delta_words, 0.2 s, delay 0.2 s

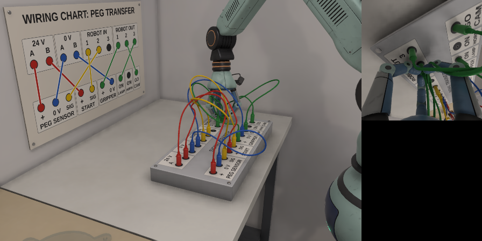R 131 379 1017, 2 98 -22, 14 -22 -96, 7, tips 0 -10 131, 11 5 131, -12 6 131. Base. Camera 436, 0 36 93, 100 1 0

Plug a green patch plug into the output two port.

R down 10 tipaway 0 close 7t500511492i483492488m516491488 B500500500
